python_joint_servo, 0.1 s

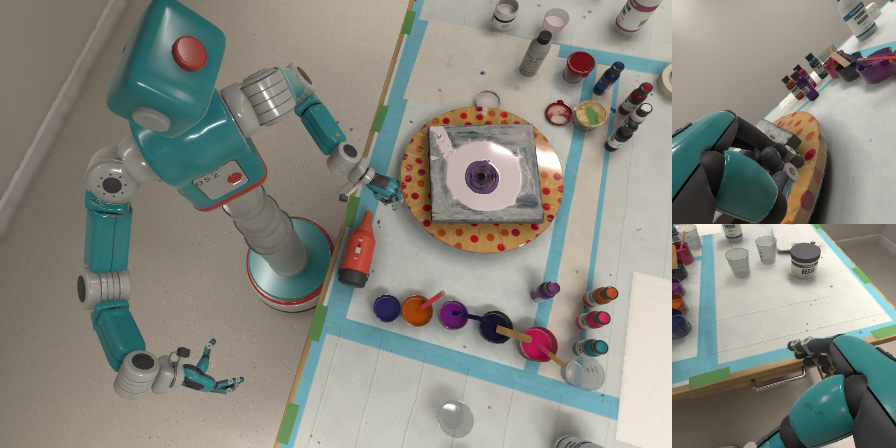R joints 41 41 -21 85 80 -79 32, 385 -151 209, -30 68 -66, 94 10 -32, 63, tips 10 -13 78, 13 75 80, 2 76 79, -8 76 77, -18 74 63. L joints -39 19 16 122 -28 -31 74, 242 305 95, 51 12 -85, -65 -60 -47, 0, tips 14 -29 53, 11 -32 82, 4 -29 49, -7 -26 44, -15 -25 39. Torso joints 438. Camera 533 88 1073, -31 8 -95, 47 88 -8
right.servo_j([0.709, 0.722, -0.365, 1.488, 1.402, -1.379, 0.555])
right.gripper.move(0.063)
right.move_thumb(0.010, -0.013, 0.078)
right.move_index(0.013, 0.075, 0.080)
right.move_middle(0.002, 0.076, 0.079)
right.move_ring(-0.008, 0.076, 0.077)
right.move_little(-0.018, 0.074, 0.063)
left.servo_j([-0.675, 0.328, 0.284, 2.131, -0.488, -0.539, 1.295])
left.gripper.move(0.000)
left.move_thumb(0.014, -0.029, 0.053)
left.move_index(0.011, -0.032, 0.082)
left.move_middle(0.004, -0.029, 0.049)
left.move_ring(-0.007, -0.026, 0.044)
left.move_little(-0.015, -0.025, 0.039)
torso.move(0.438)

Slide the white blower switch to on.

right.servo_j([0.708, 0.721, -0.366, 1.486, 1.402, -1.378, 0.553])
right.move_thumb(0.010, -0.014, 0.078)
right.move_index(0.013, 0.077, 0.079)
right.move_middle(0.002, 0.076, 0.078)
left.servo_j([-0.637, 0.459, 0.085, 2.230, -0.475, -0.635, 1.201])
left.move_thumb(0.014, -0.030, 0.054)
left.move_index(0.011, -0.031, 0.082)
left.move_middle(0.004, -0.029, 0.050)
left.move_little(-0.014, -0.025, 0.040)
